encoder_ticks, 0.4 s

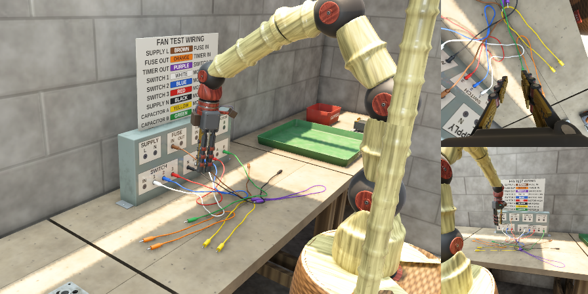R joints 3 1 29 94 4 53 -63, 567 -11 183, 5 5 -100, -84 54 -2, 34. Torso joints 129. Base. Camera -177 928 681, 55 -76 -35, -80 -60 4
2080,2059,2380,3113,2092,2654,1336,34,129,0,0,2048

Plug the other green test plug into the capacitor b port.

2029,2082,2429,3141,2094,2566,1254,34,129,0,0,2048
